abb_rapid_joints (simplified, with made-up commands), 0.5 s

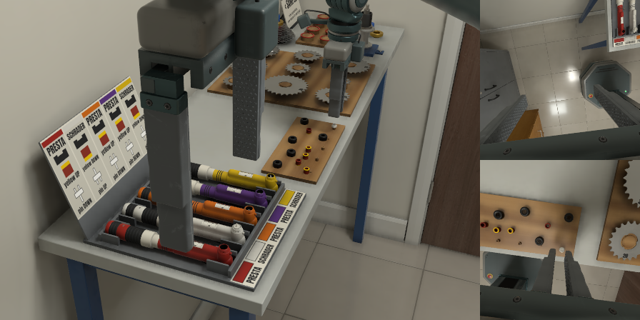R joints 111 64 -123 130 -92 73 -116, 448 -333 913, 0 0 -100, 1 -100 0, 18. L joints 15 121 9 111 128 -99 23, 360 498 1253, 0 0 -100, 0 -100 0, 128. Torso joints 694. Base. Camera 180 886 1542, 32 -79 -53, -92 -38 1
T_ROB_R: MoveAbsJ [110.9,63.6,-122.9,130.3,-91.9,73.2,-116.0], v10, fine, tool0;
T_ROB_R: g_MoveTo 17.7;
T_ROB_L: MoveAbsJ [14.6,121.5,8.6,111.2,127.9,-99.4,22.8], v10, fine, tool0;
T_ROB_L: g_MoveTo 128.0;
Set_torso [693.5];
Set_base [0.0,0.0,0.0];

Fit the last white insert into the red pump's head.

T_ROB_R: MoveAbsJ [109.3,63.9,-122.4,130.0,-93.3,73.3,-116.2], v20, fine, tool0;
T_ROB_L: MoveAbsJ [14.7,121.3,8.4,111.5,127.8,-99.3,22.9], v10, fine, tool0;
Set_torso [695.3];
Set_base [0.0,0.1,0.0];
